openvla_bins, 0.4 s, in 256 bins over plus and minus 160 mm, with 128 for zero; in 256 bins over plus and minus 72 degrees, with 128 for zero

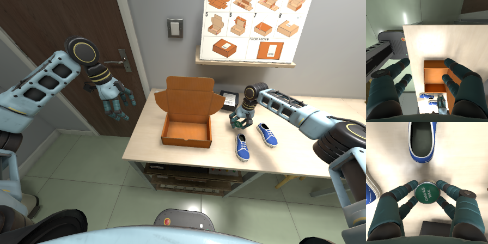R 309 13 684, 0 64 77, -99 -9 8, 33, tips 19 -24 130, 19 25 131, -19 27 131, -19 -26 131. L -230 -48 490, 18 64 75, 10 -77 64, 65, tips 19 41 131, 19 -41 131, -19 -40 132, -19 40 131. Base. Camera 574, 0 -64 -76

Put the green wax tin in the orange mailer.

101 133 70 128 127 127 41 128 128 128 128 128 128 128 128 128 128 128 128 128 128 128 128 128 128 149 128 128 128 128 128 128 128 128 128 128 128 128 128 128 128
